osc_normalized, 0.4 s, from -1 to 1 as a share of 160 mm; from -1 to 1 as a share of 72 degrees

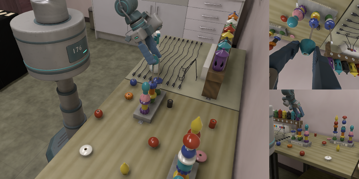R 554 61 285, 57 5 -82, -4 100 3, 45. Base. Camera 829 -688 731, -36 69 -62, 89 46 0

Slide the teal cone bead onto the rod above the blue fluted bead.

[-0.003, 0.001, -0.287, 0.000, 0.000, 0.000, 0.22, 0.000, 0.000, 0.000]
